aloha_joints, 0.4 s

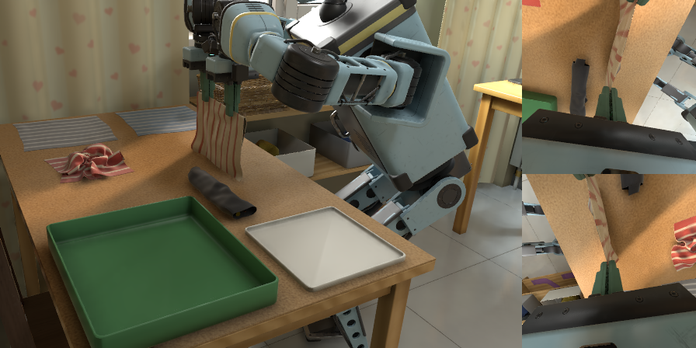R joints 136 7 -83 90 102 -97 -26, 472 36 162, -1 1 -100, 94 34 0, 2. L joints 134 41 -80 119 105 -102 10, 430 159 162, -1 1 -100, -94 -34 0, 2. Torso joints 279. Base. Camera 614 1300 506, -20 -89 -40, -98 20 5
[2.347, 0.715, -1.388, 2.078, 1.831, -1.773, 0.177, 0.02, 2.372, 0.128, -1.453, 1.567, 1.772, -1.699, -0.450, 0.02, 0.279, 0.000, 0.000, 0.000]

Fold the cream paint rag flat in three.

[2.320, 0.717, -1.402, 2.141, 1.809, -1.743, 0.230, 0.01, 2.360, 0.155, -1.482, 1.650, 1.767, -1.658, -0.401, 0.00, 0.279, 0.000, 0.000, 0.000]
